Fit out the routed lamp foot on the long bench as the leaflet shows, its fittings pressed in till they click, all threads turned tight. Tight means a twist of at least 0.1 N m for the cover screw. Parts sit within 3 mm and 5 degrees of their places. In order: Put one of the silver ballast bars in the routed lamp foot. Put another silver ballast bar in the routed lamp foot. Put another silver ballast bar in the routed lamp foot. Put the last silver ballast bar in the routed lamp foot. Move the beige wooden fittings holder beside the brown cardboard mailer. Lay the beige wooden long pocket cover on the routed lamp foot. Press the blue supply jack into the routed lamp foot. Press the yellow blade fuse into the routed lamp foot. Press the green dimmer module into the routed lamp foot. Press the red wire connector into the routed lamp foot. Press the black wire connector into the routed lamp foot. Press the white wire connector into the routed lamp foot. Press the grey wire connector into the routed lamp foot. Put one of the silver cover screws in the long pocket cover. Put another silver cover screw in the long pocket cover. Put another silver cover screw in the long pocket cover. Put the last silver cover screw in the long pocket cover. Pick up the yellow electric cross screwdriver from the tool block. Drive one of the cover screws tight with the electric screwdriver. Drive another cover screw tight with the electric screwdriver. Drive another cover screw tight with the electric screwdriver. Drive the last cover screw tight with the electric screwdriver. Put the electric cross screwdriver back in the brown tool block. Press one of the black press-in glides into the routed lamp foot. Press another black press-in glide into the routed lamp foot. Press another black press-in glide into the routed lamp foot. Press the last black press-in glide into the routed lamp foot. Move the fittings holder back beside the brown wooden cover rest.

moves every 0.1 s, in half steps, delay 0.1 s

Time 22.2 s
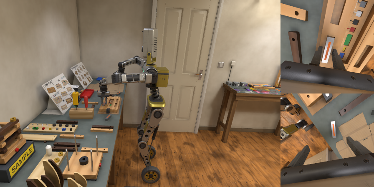C521 R453650718500600500405500532110e494590777 L421676630500600500600500502030e459595575

L500496500
L500474500
L502448496500502500500e504468488
L512444467500506500503e515458463
L524454436500512500506
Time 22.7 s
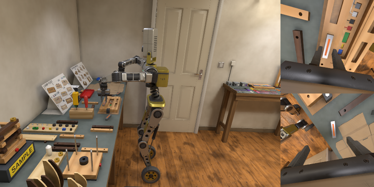C521 R453650718500600500405500532110e494589777 L422668628500600500600500500031e461589571

L532474415500514500500
L535488408500514500500
L536500405499514498500
L536504405499514498500e553498430
L536508405499514498500e558496434
